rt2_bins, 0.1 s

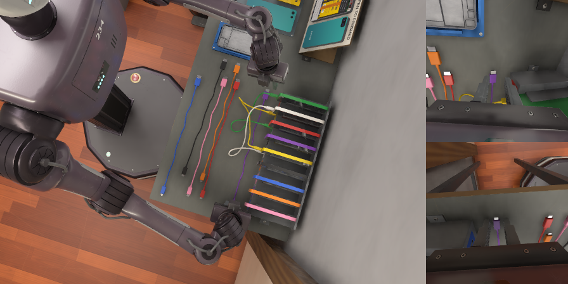R 499 -215 15, -1 27 -96, -100 -4 0, 25. L 490 181 60, 22 -13 -97, 97 0 23, 28. Base. Camera 429 -171 1334, -4 10 -99, 95 31 0

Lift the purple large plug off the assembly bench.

0 128 128 128 128 128 128 197 128 128 128 128 128 128 190 128 128 128
